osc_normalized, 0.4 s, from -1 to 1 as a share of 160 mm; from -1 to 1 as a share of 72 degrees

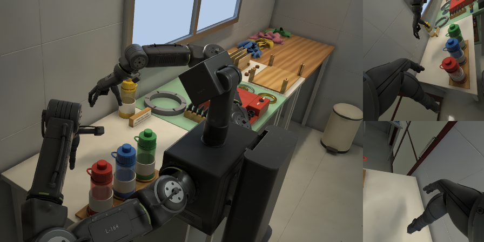R 514 -94 1065, 0 0 -100, 71 71 0, 81, tips 13 -11 103, 20 89 104, 6 90 105, -8 34 56, -18 33 50. L 346 236 1111, 0 0 -100, -70 71 0, 81, tips 13 11 103, 20 -86 105, 5 -90 105, -8 -34 56, -18 -33 50. Base. Camera -254 817 1736, 39 -77 -51, -85 -52 13

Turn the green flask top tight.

[-0.539, -0.078, -0.137, 0.001, 0.000, 0.218, -0.86, 0.000, 0.047, 0.003, 0.000, -0.031, 0.005, 0.000, -0.030, 0.000, 0.000, 0.000, 0.000, 0.000, 0.000, 0.000, -0.001, -0.002, 0.001, 0.000, 0.000, 0.000, -1.00, 0.000, 0.000, 0.000, 0.000, 0.000, 0.000, 0.000, 0.000, 0.000, 0.000, 0.000, 0.000, 0.000, 0.000, 0.000, 0.000, 0.000, 0.000]
